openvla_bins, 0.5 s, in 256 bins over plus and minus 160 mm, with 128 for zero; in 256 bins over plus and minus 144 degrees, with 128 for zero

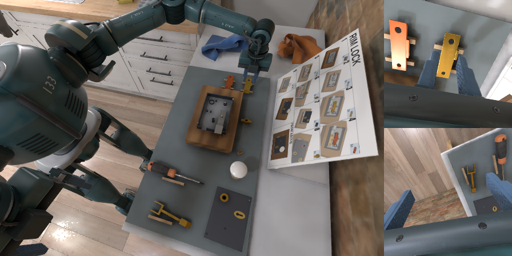R -240 161 343, 8 46 88, 44 -81 38, 110. L 238 -204 764, 8 46 89, 95 22 -20, 27. Base. Camera 656, -7 -47 -88

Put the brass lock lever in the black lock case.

128 128 128 128 128 128 255 130 134 135 128 128 128 94 128 128 128
